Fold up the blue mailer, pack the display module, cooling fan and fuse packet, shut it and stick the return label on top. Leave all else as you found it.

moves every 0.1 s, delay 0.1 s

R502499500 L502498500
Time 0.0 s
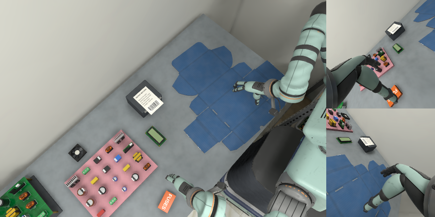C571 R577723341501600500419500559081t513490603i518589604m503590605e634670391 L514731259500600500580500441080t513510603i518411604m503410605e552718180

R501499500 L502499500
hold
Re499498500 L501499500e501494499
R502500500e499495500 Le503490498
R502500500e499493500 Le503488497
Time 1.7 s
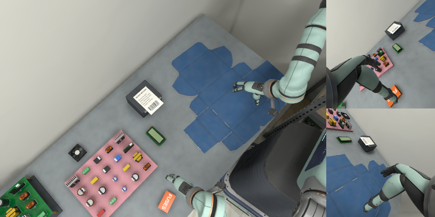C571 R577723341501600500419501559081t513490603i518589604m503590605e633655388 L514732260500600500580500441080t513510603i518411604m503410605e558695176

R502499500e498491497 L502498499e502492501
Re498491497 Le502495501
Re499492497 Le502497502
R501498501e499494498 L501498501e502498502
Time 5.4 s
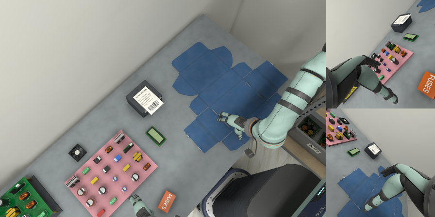C571 R559723309501600500431501573081t513490603i518589604m503590605e620649343 L482731241500600500568500427080t513510603i518411604m503411605e512691151

Li496500500m501545480
Li496500500m501545466
Lm501528462
Lm500509477
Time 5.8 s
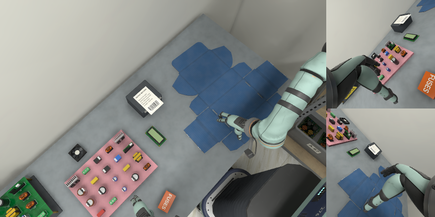C571 R558723309501600500431501573081t513490603i518589604m503590605e620649343 L481732240500600500568500427063t513510603i514411604m504458580e512691151

Lm501502490
Lm501501496
hold
Ri499500500m500496500
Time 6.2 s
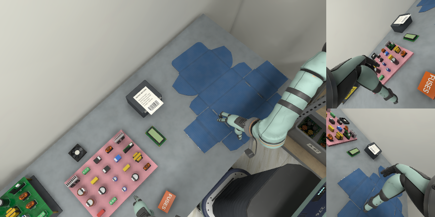C571 R559723309501600500431501573081t513490603i518589604m503590605e620649343 L481731241500600500568500427060t513511603i513412604m505463563e512691151

Ri498500500m500476497
Ri496500500m501455480
Ri496500500m501455466
Rm501472462
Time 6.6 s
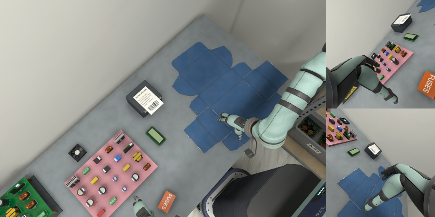C571 R559723309501600500431501573069t513490603i515589604m504554595e620649343 L481731241500600500568500427060t513511603i513412604m506464562e512691151

Rm501490476
hold
Rm500499496
R500499500499500501500t500502501i500498501m500500498 L502499501t500498501i500502501
